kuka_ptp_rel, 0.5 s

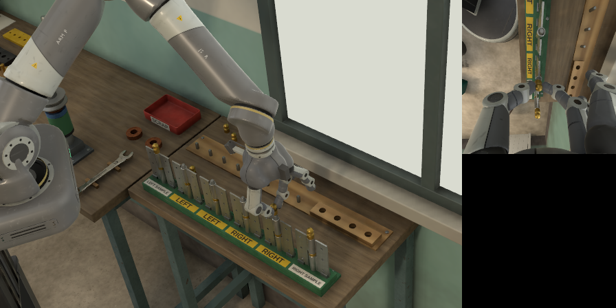R joints -31 51 -52 113 -103 -54 105, 561 -84 175, 6 3 -100, 86 51 7, 8, tips 0 -17 174, 30 97 176, 0 14 177, -30 94 176. Torso joints 945. Camera 301 -1243 1365, 12 75 -65, 95 -28 -14

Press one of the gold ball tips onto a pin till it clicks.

PTP_REL {A1 0.57, A2 0.22, A3 0.92, A4 0.26, A5 1.30, A6 0.96, A7 -1.61}
GRIP(0.0)
